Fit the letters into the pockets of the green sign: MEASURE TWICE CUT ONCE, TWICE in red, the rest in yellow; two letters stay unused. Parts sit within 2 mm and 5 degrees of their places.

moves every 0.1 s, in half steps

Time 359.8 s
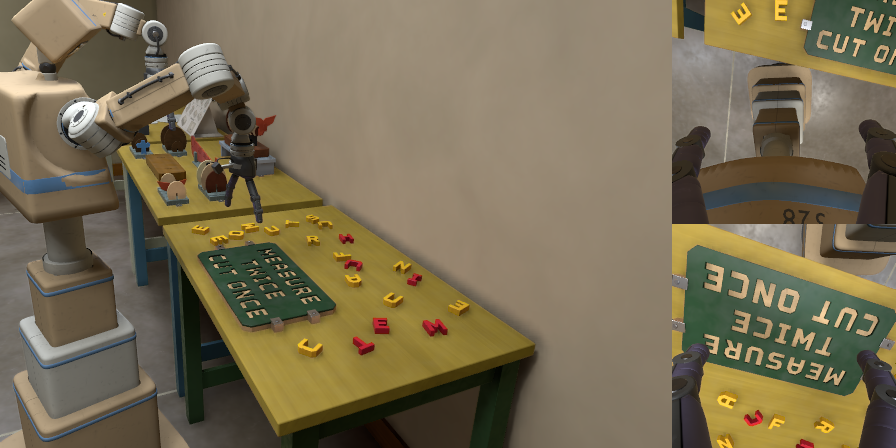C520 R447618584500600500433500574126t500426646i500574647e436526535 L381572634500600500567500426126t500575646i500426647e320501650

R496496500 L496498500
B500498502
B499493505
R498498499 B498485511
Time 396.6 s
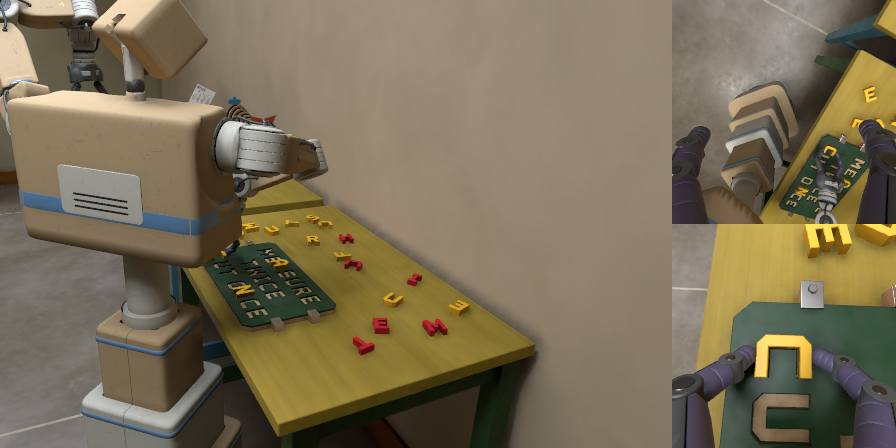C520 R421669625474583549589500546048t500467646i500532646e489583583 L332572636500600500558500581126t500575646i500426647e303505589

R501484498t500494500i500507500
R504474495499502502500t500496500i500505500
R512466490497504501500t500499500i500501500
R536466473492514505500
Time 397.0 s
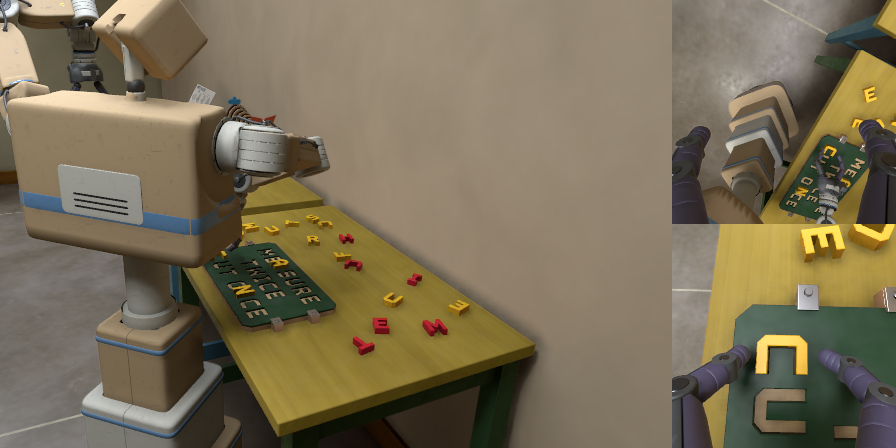C520 R422665625474583549589501545060t500462646i500538647e490580583 L332572636500600500558500581126t500575646i500426647e303505589

R568470451483528511500
R594480433477540515500
R614490419472548517500
R621496413472552517500
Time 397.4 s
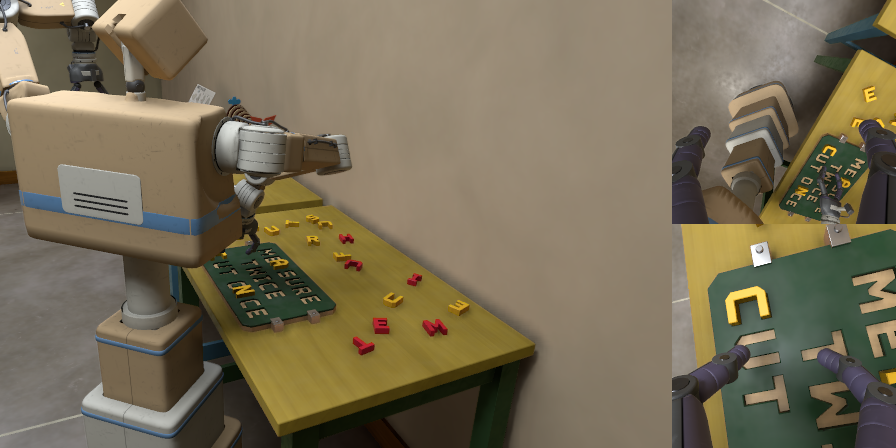C520 R440661612478588543597515520059t500462646i500537647e507577576 L332572636501600500558500581126t500575646i500426647e303505589

R621498411471554515500e597482430
R621498411472554513500e590476421
R623498412472556513500e589474406
R623500412472556511500
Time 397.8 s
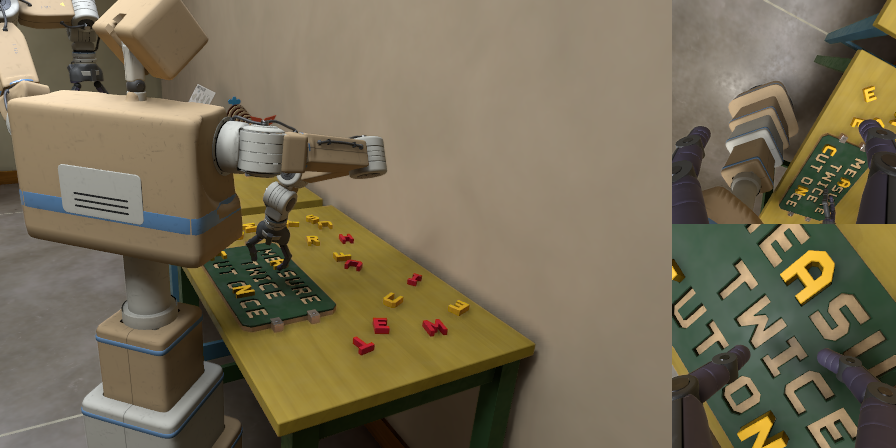C520 R465661594483593533594525478059t500462646i500537647e526573559 L332572636501600500558500581126t500575646i500426647e303505589

R624498410473556509500
R621498411476556508500
R623498412476558506500
R621498413478558502500
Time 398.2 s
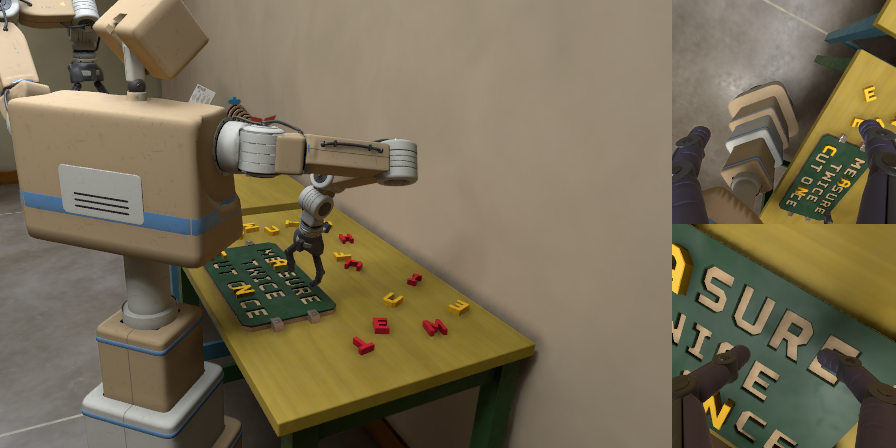C520 R491661576488597522575523438059t500462646i500537647e540569532 L332572636500600500558500581126t500575646i500426647e303505589

R621498413478558500500
R621498413478560500500
R621498413479560498500
R617502416480558497500
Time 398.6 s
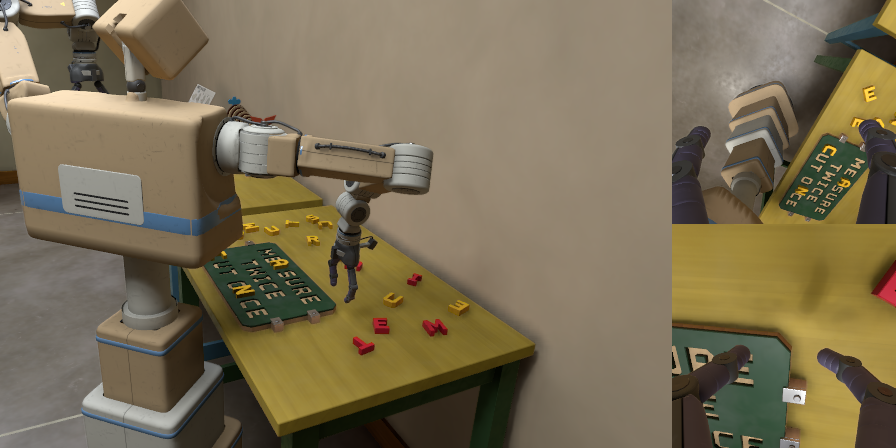C520 R517661558494599511542513410059t500462646i500537647e541566507 L332572636500600500558500581126t500575646i500426647e303505589

R615510418481556495500
R598516428485548494500
R569524449489534494500
R536524473493518495500
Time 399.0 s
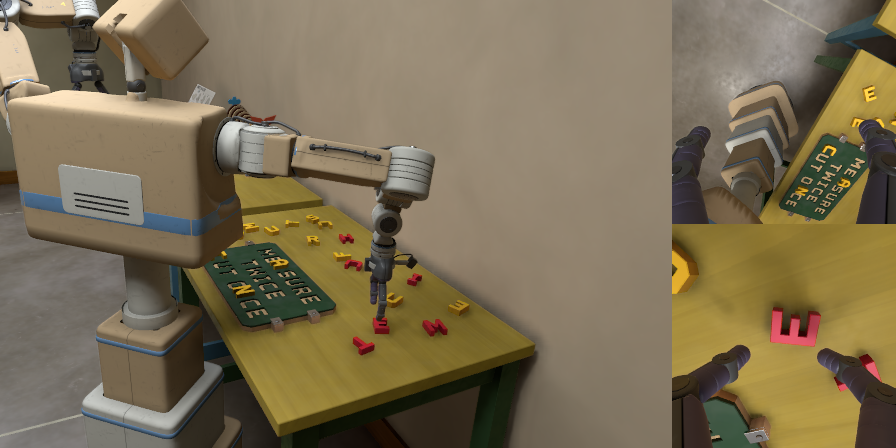C520 R537664543498600502510502400059t500462646i500537647e540565497 L332572636500600500558500581126t500575646i500426647e303505590

R515520489497508497500
R501512496
hold
hold
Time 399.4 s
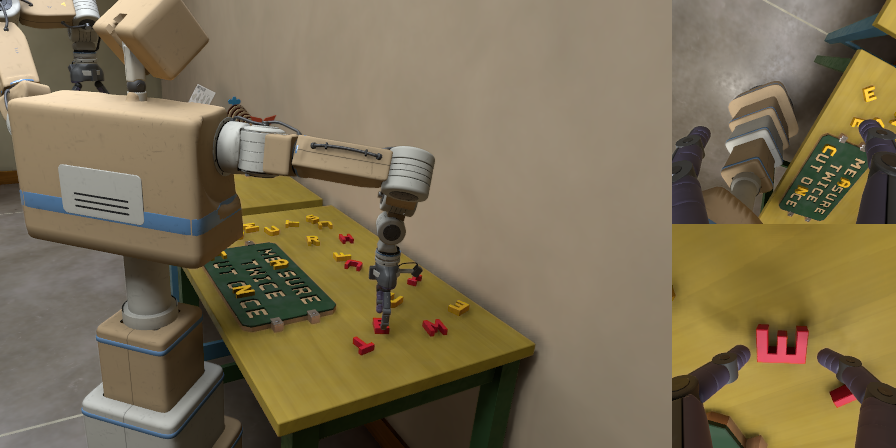C520 R539668542499600500506500400059t500462646i500537647e540565498 L332572636500600500558500581126t500575646i500426647e303505590

hold
hold
hold
R495496502
hold
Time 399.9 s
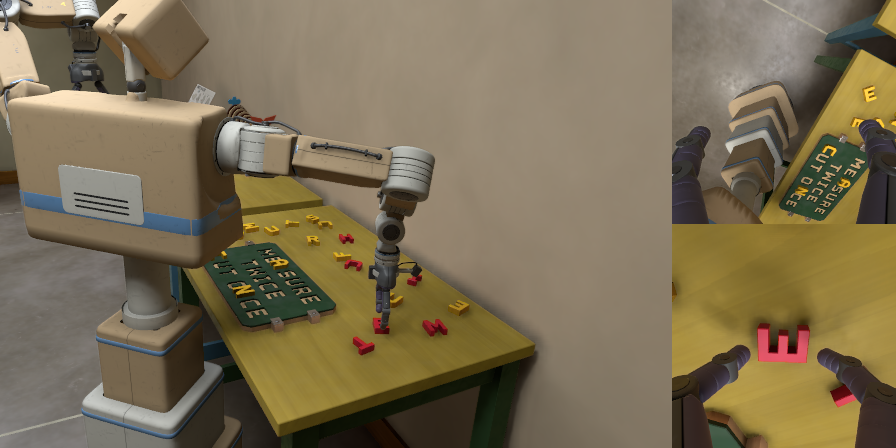C520 R539668542500600500506500400059t500462646i500537647e540565499 L332572636500600500558500581126t500575646i500426647e303505590

hold
hold
R498506499
R497514501
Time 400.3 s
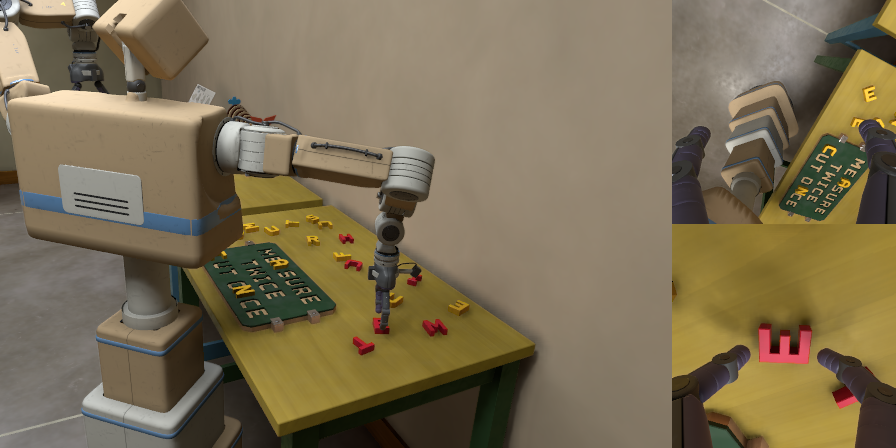C520 R539669542500600500506500400059t500462646i500537647e540565499 L332572636500600500558500581126t500575646i500426647e303505590

R498514499
R498510499
R498506499
hold
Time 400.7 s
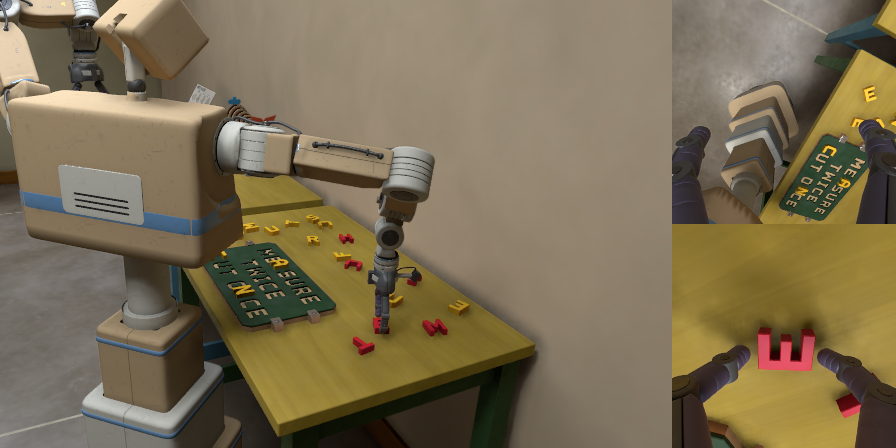C520 R539672543500600500506500400059t500462646i500537647e540566501 L332572636500600500558500581126t500575646i500426647e303505590

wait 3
R497498497t500505500i500495500
R498498495
Rt500505500i500495500
Rt500505500i500495500
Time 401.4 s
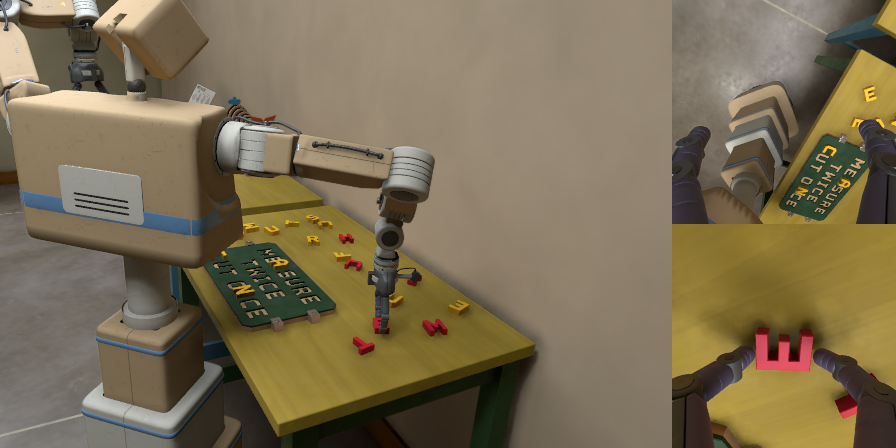C520 R539672542500600500506500400050t500467646i500533647e540566501 L332572636500600500558500581126t500575646i500426647e303505590

Rt500505500i500495500
R498496499t500501500i500499500
R498486499t500505499i500492498
R498474499500502500500t500510497i500484496
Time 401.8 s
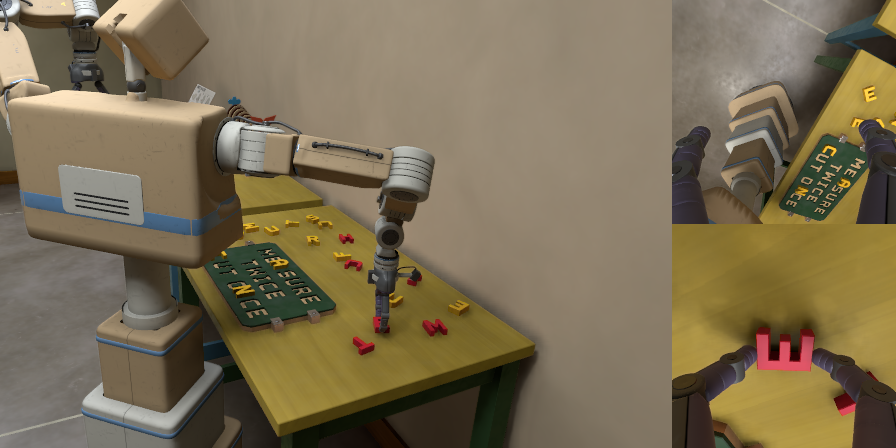C520 R539670542500600500506500400046t500469646i500531647e540566500 L332572636500600500558500581126t500575646i500426647e303505590

R490460503500506500500t500514496i500479494
R475452510500510500500
R447456522500524500500t500514496i500479494
R415468538498540499500
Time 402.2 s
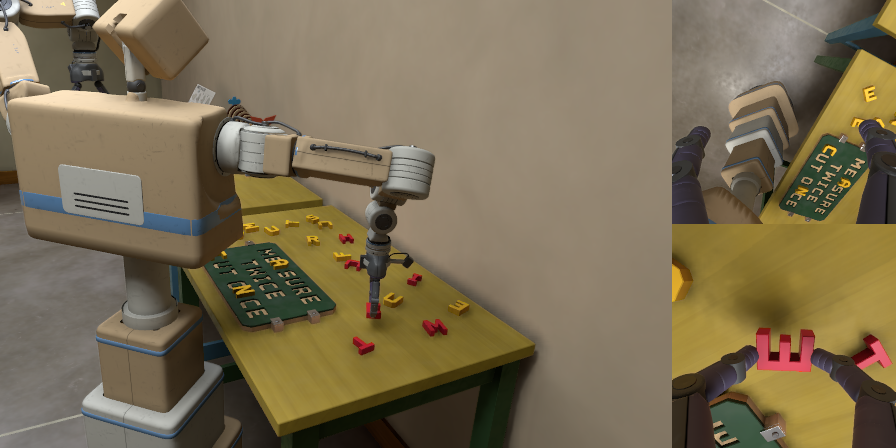C520 R531662546500600501492501400044t500470646i500531646e540565499 L332572636500600500558500581126t500575646i500426647e303505590

R390482548498552499500e515506585
R379492552500556500500e509506617
R376496556500560500500e500508639
R374496555500562500500e482512660
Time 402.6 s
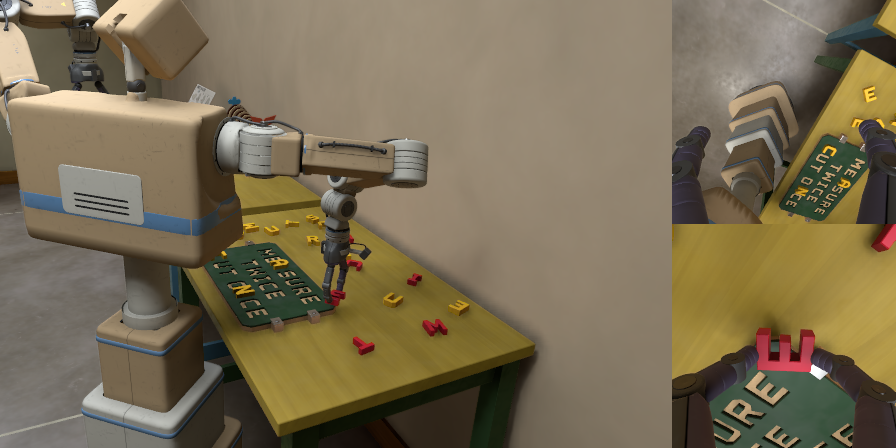C520 R507661557501600500454500411044t500470646i500531646e542566521 L332572636500600500558500581126t500575646i500426647e303505590

R371496553499562502500e462512667
R371498552499562502500e441510666
R376502551501560503500e417504655
R383508549502556501500e407504638
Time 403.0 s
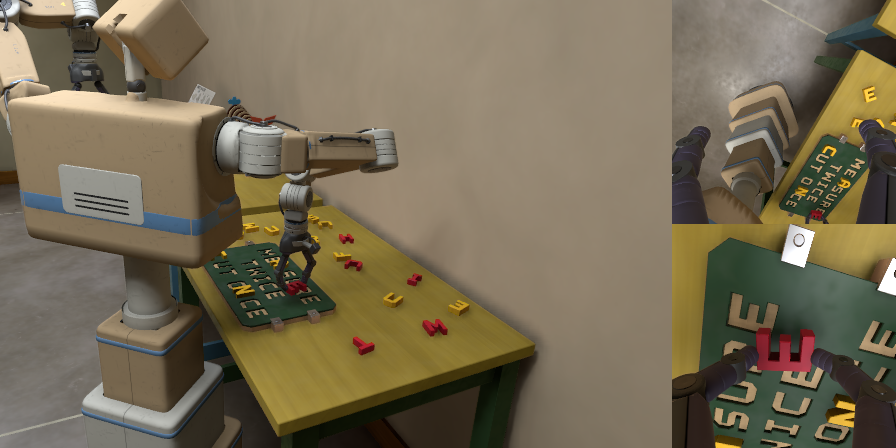C520 R480661568501600500421500439044t500470646i500531646e529568556 L332572636500600500558500581126t500575646i500426647e303505589

R410516539500544500500e419514595
R442518523499528502500e449518549
R471516508501514503500
R493512502
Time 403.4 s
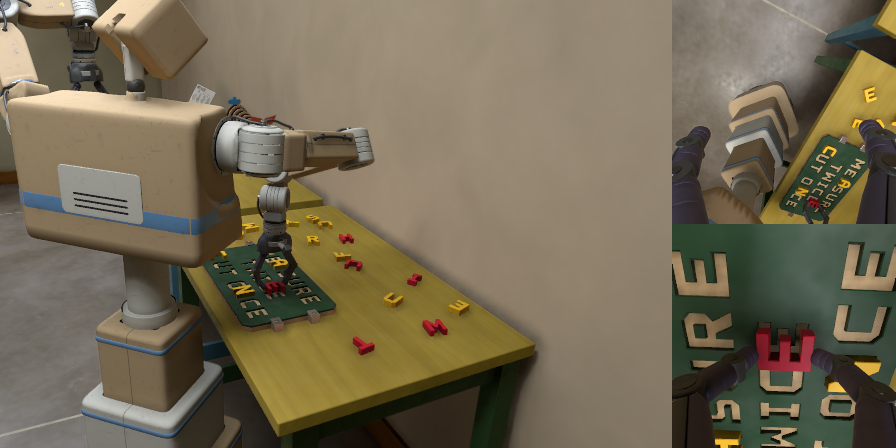C520 R470665573500600500412500453044t500470646i500531646e517571570 L332572636500600500558500581126t500575646i500426647e303505589

R501506498
hold
hold
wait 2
R501498496
